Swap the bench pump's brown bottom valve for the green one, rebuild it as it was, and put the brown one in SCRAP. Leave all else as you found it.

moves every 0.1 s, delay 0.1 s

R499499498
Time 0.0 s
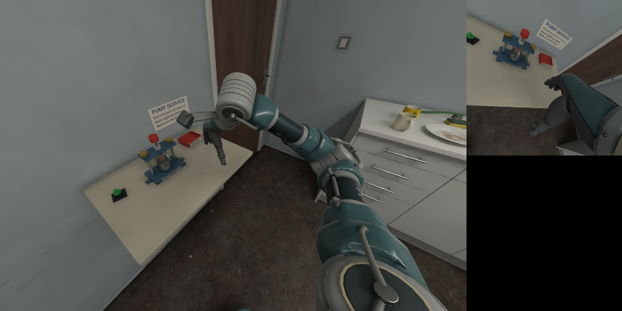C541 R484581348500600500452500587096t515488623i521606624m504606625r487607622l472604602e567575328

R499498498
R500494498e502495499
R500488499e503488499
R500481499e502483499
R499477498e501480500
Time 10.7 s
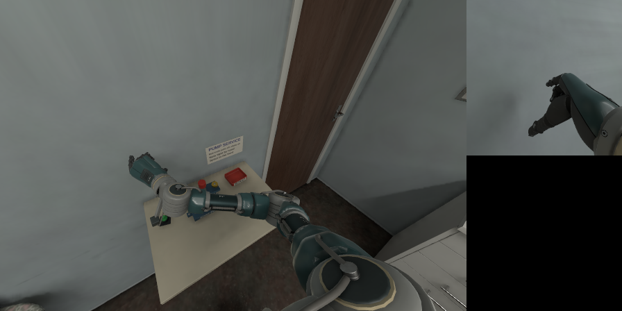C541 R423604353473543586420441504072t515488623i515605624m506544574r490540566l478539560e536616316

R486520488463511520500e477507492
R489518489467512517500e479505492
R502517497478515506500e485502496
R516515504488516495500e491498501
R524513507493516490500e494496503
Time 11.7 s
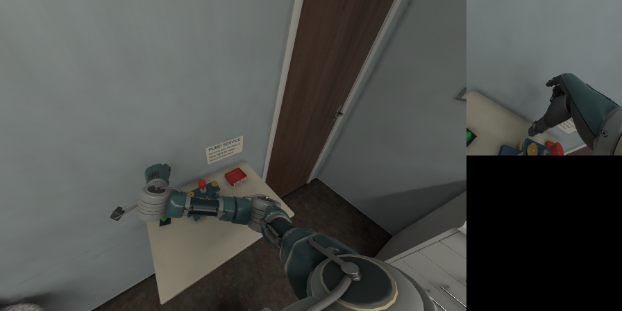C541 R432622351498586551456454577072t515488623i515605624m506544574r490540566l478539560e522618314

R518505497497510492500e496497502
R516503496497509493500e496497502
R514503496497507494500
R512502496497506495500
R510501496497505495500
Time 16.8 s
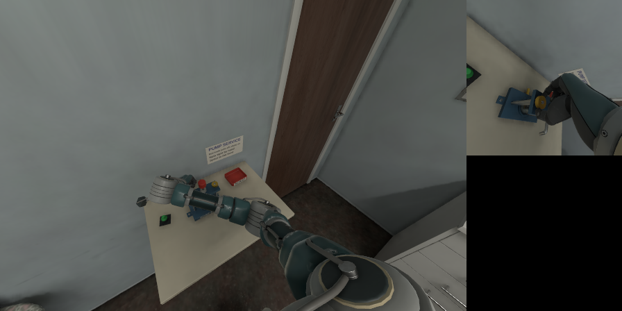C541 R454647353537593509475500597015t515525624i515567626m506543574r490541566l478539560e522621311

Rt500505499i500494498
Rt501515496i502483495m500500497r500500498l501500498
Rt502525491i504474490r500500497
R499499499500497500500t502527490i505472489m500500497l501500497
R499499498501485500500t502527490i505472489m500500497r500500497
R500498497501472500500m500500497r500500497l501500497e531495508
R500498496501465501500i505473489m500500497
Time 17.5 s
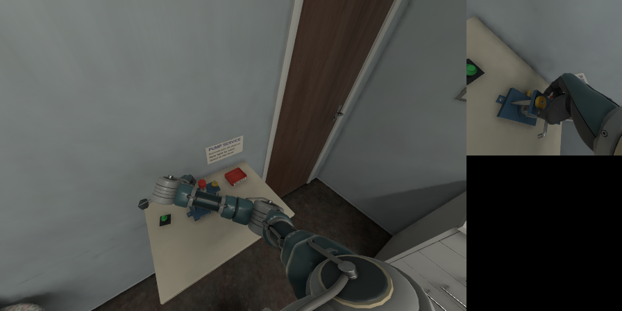C541 R454648353535593514462500593011t515528624i515564625m506544570r490540562l479539557e524621311

R500498496501464501500m500500497r500500497l500500498
R500498496501464501500m500500497l500500498
R500498496501464500500
R501497496501464501500m500500497r500501497l500501498
R501497497501466501500
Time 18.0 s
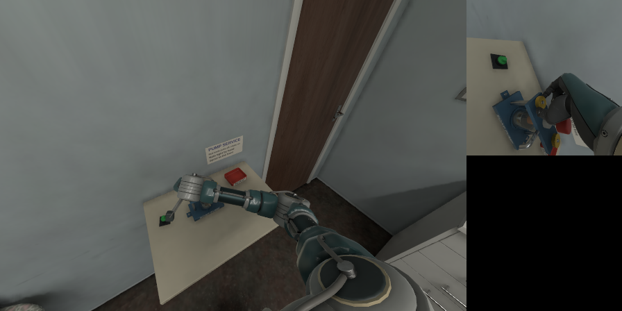C541 R453648353520593532414501551011t515528624i515565625m506544566r490540559l479539553e544616315

R500497497501478501500
Rm500501498r499501499l500501499
hold
hold
Rt501514496i502486496
Rt500501500i500500501m500499501r501500500
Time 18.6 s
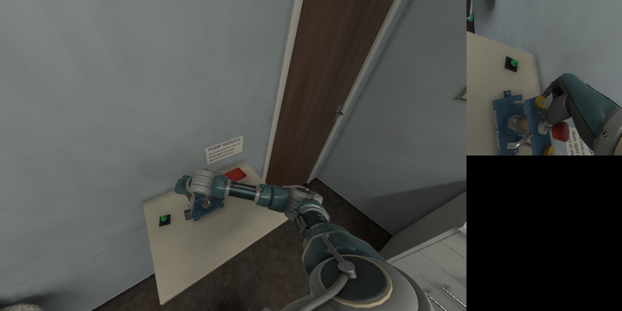C541 R453648352510593536404500527012t515528624i515565625m506545563r490542557l478541551e552612316

R499496497t500499500i500501500
Rt500499500i500501500
R499498497501503500500t500499499i500502499
R499500496502507500500t500498500i500502500e497503499
R499502494504511500500t500492500i500508500m500500504r499499502l500500502
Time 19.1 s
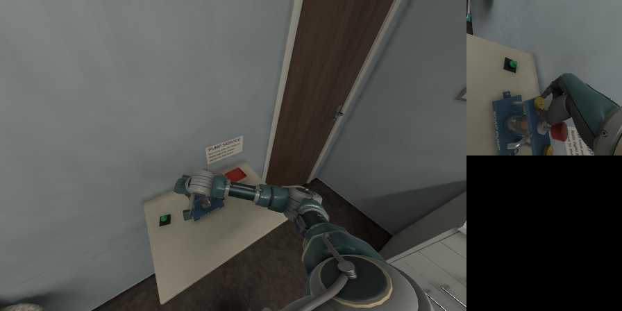C541 R453647352511592537404499529015t515525624i515567626m507544564r491542557l478541551e552612317

R499502493506514500500t500490500i500509500m500500506r499499506l500499503
R498502491507517501500t500492500m500499507
R497501491508518501500t500497500m500500506l501498505
R498502490508518501500m500500505r500500502
R498502491507518500500r500500502l501499504
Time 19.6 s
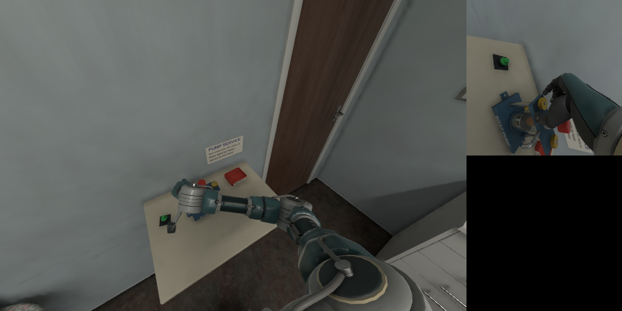C541 R453647349520588543416493554029t515516624i515577625m507543572r490541563l479539556e546618313

R498502491507519500500r500500502
R497502492508518500500r500500502
R497502491507517500500r500500502l500500501e478508492
R498501492506515500500
R499500494505512500500
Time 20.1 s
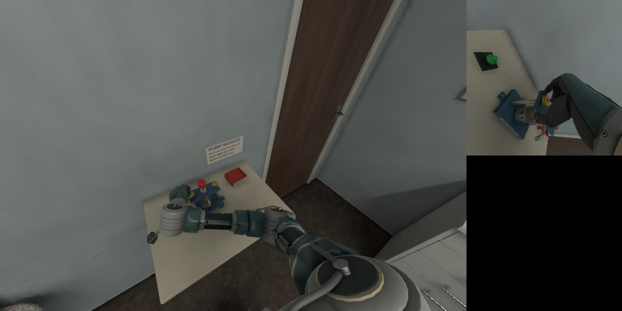C541 R452648345534582546437483576029t515516624i515577625m507543574r490540566l479539559e534625307

R499501496504508500500
hold
R500500498
R500500498500500500500
hold
hold
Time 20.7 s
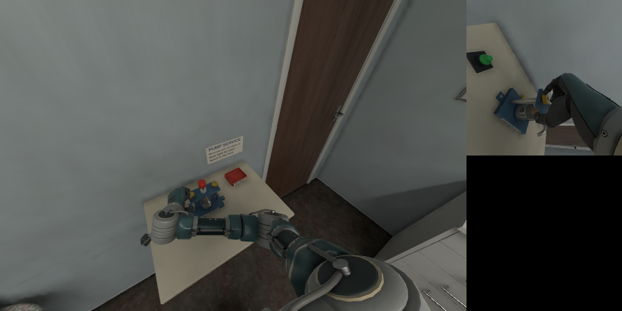C541 R452649344538580547445479581029t515516624i515577626m507543574r490540566l479539559e529627305

R506500490
R513500484
R520500494
R523499510
R516499522
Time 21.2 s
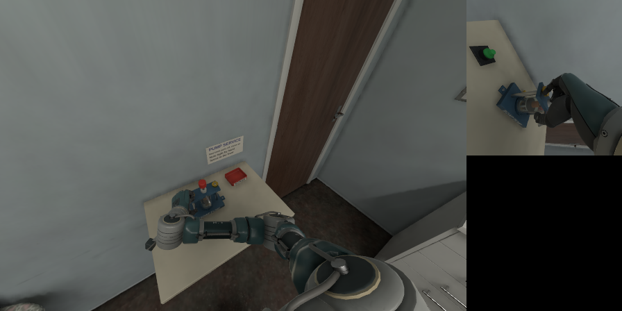C541 R458649342537580547444479580028t515516624i516575625m507543574r490540566l479539560e534628305

R507500527i499504500
R493500520i499509501
R482501507i499512501e484497505
R475500489i500507500
R477499475i501504500
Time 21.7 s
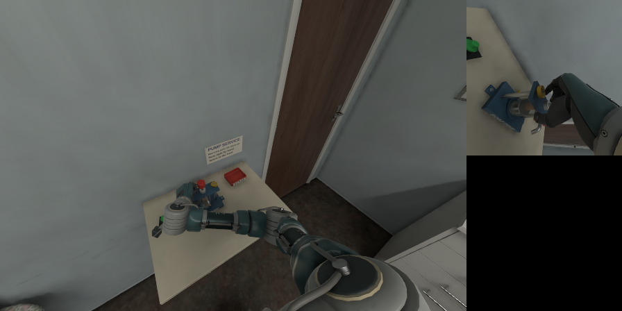C541 R457649350538580546445479581030t515517624i514580625m507543574r490540566l479539560e535625307

R490499470i502498500
R505498475i501493500
R518499492i501493500
R522499511i500493500
R519500524i499494500
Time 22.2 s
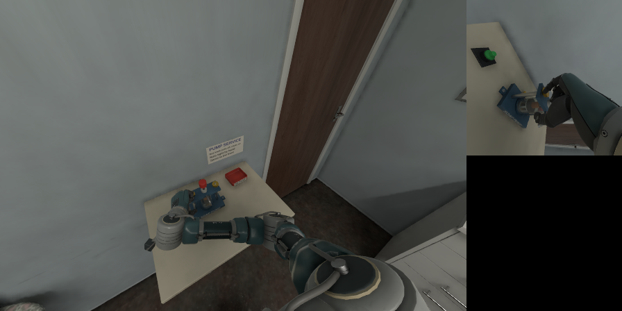C541 R458648342537580547444479580029t515516624i516579625m507543574r490540566l479539560e534628305

R508500528e509491510
R494500521i498506501e495493509
R481501507i499509501
R475500489i499507501
R477499475i501505500
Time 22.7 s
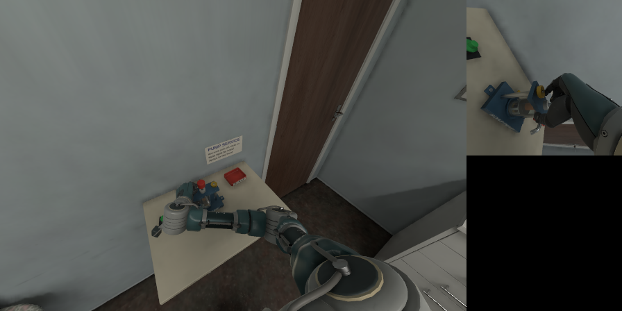C541 R456648349538580546445479581031t515517624i513582626m507543574r490540566l479539560e533625306

R490499469i502498500
R505499474i502491500
R518499492i501492500
R523499511
R517500523i500498500e518492509
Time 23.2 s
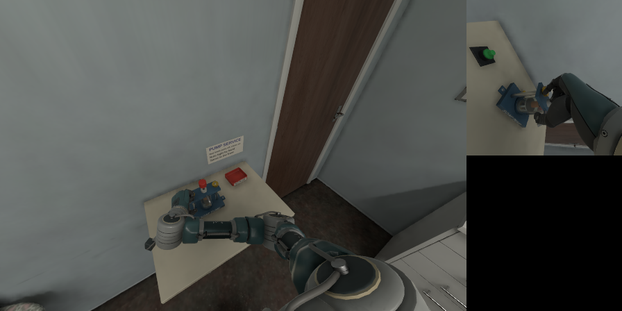C541 R459648343538580547444479581027t515516624i516574625m507543574r490540566l479539560e536627305

R506500527i499503500e508491511
R492500520i499508500
R481501506i499510501
R476499488i500507500
R477499475i501504500
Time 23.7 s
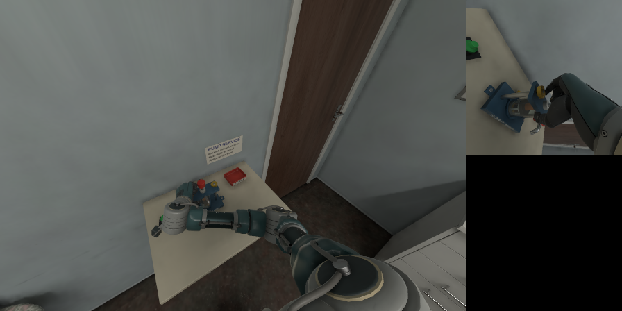C541 R457648350538580546445479581030t515517624i513580625m507543574r490540566l479539560e535625307

R489499470
R505499474i502492500
R518499492i501492500
R522499511i501492500e522494506
R516500523i500496500e517491509
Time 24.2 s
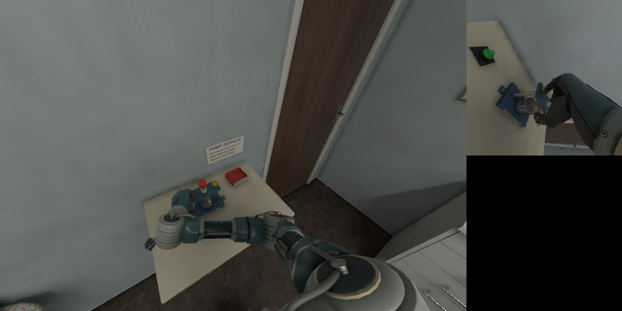C541 R458647342537580547444479580029t515516624i516577625m507543574r490540566l479539560e534628305

R507500527i499502501e508491509
R493500520i498508501
R481501507i499510501
R475500489i499507500
R477499475
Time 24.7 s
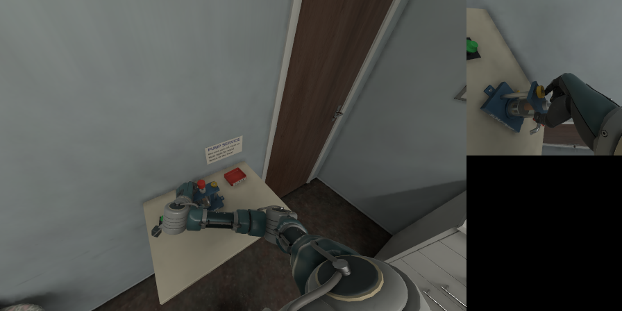C541 R457648350538580546445479581029t515517624i514579625m507543574r490540566l479539560e535625307

R489499469i502498500
R505499474i503492501
R517500492i502492500
R522500511i501490500e521495506
R519502524i500490500e518492510
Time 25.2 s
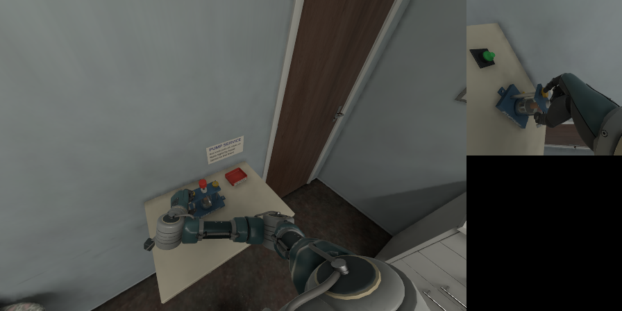C540 R457647342536580547444478580031t515516624i516581625m507543574r490540566l479539560e534628305

R512504530
R504503522i499505501
Ri499508501
Ri499505500
hold
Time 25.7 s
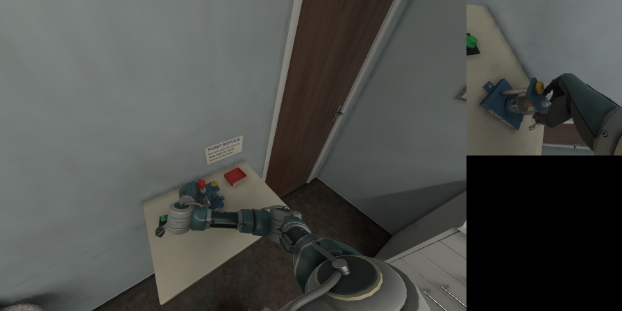C541 R461648350538580546445480581027t515517624i515575626m507543574r490540566l479539560e539624307

hold
Ri500501500
R495500499
R486500499
R480500493
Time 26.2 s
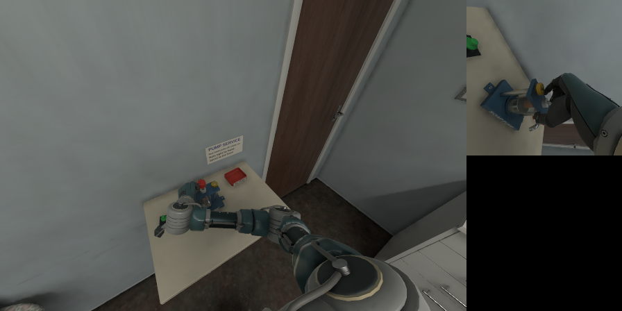C541 R460647350538580546445479581028t515517624i515577625m507543574r490540566l479539560e538625308

R477500481
R483500472i502497500
R497499470i502491500
R513500482i502489499
R523500502i500495499e522497504
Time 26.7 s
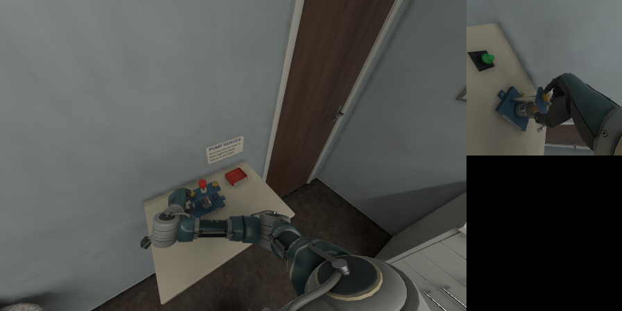C541 R455647341538580547445479581029t515516624i515578626m507543574r490540566l479539560e531627305

R520500518i499500500e521492508
R511500525i499502501e513491509
R499500522i499507501
R487501513i499511501
R478501497i500510501
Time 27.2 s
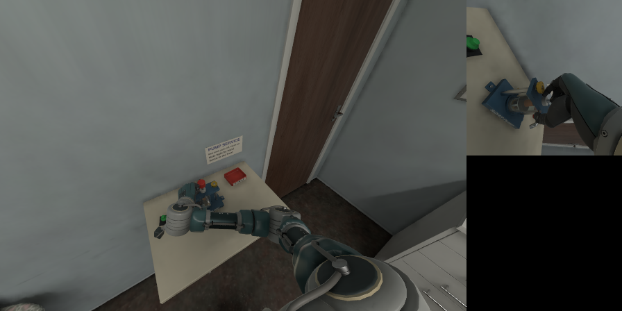C541 R460647350538580546445479581026t515517624i515573625m507543574r490540566l479539560e537625308

R475500481i501508501
R482499472i502502500
R497499471i502495500
R512499482i501492500
R521500501i500495500
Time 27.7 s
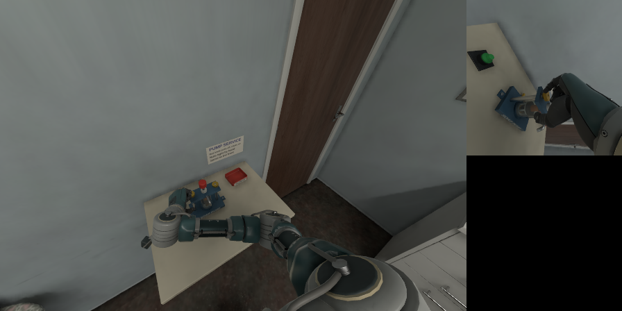C541 R455648341538580546445479581031t515517624i515582626m507543574r490540566l479539560e531627305

R520500518i500496500e520493508
R512500526
R502500525499500500500i499505500
R494500515496500501500i499508500
R490498505492499502500i499504500
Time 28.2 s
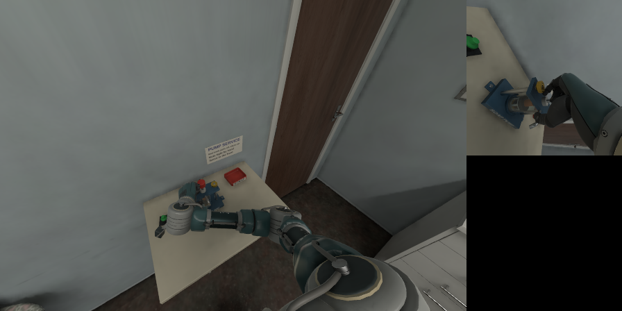C541 R460648350537581544445481581028t515517624i515577625m507543574r490540566l479539560e538624308

R488496502488499503500i500502500
R488496504486499503500i500499500
R487496505486499503500
R489496504488498503500
R492498502491499502500
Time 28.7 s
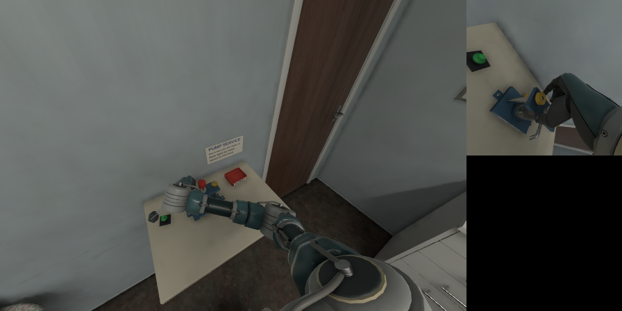C541 R455647352533591527444496583029t515517624i515577625m507543574r490540566l479539560e533623310

R495498501
R497498499498500501500
hold
hold
hold
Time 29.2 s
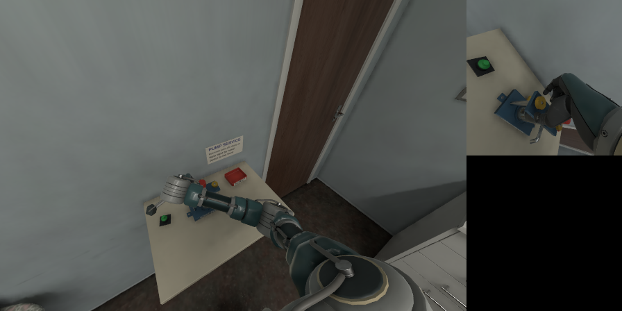C541 R453646353531593521444500583029t515517624i515577625m507543574r490540566l479539560e531622310

R500500499
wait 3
R500501499t500505500i500495500
R500502499
Ri500495500
hold
Rt501511498i502489498m500500498r500500498l500501499
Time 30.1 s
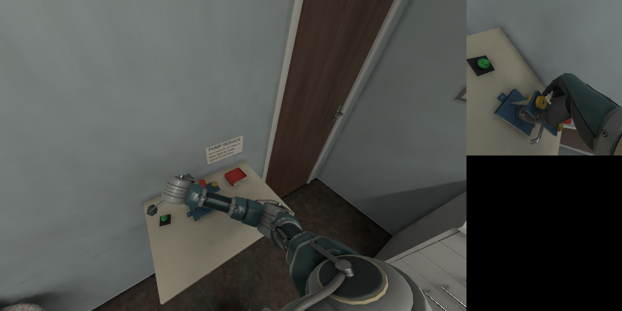C541 R453647353531593521444500583022t515521624i515572625m507543574r490540566l479539560e531622310

Rt500501500i500498500m499500500r500499500l500501500
Rt500508499i501492499m500500498r500500498l500501498
Rt500499500i500501500m500500501r500500501l500500501
Rt501507499i501493499m500500499r500501499l501500499
Rt501513497i501488497m500500497r500500497l501500498
